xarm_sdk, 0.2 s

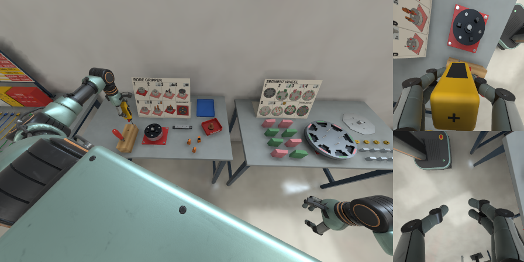R 317 -359 222, 0 0 -100, 100 0 0, 37, tips 0 -28 145, 12 26 147, -12 26 147. L 408 636 246, -1 0 -100, -81 -59 0, 36, tips 0 25 145, 12 -28 147, -12 -27 146. Base. Camera 117 32 830, 50 24 -83, 43 -90 0
right.set_servo_cartesian([317.3, -359.5, 221.8, 179.9, -0.3, 89.9])
right.set_gripper_position(249)
right.move_thumb(0.0, -27.8, 145.4)
right.move_index(11.5, 26.2, 146.6)
right.move_middle(-11.5, 26.3, 146.7)
left.set_servo_cartesian([408.0, 635.5, 245.8, 179.7, 0.5, -53.8])
left.set_gripper_position(241)
left.move_thumb(0.0, 25.4, 144.6)
left.move_index(11.5, -27.7, 146.6)
left.move_middle(-11.5, -27.4, 146.2)
base.move(0.0, 0.0, 0.0)

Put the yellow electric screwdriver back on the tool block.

right.set_servo_cartesian([317.2, -359.7, 221.6, 179.9, -0.3, 89.9])
right.set_gripper_position(245)
right.move_thumb(0.0, -27.1, 145.3)
right.move_index(11.5, 25.5, 146.5)
right.move_middle(-11.5, 25.9, 146.7)
left.set_servo_cartesian([397.9, 648.8, 245.4, 180.3, 0.8, -30.8])
left.set_gripper_position(139)
left.move_thumb(0.0, -0.1, 134.4)
left.move_index(11.5, -6.0, 140.2)
left.move_middle(-11.5, -7.3, 139.9)
base.move(0.0, 0.1, 0.0)
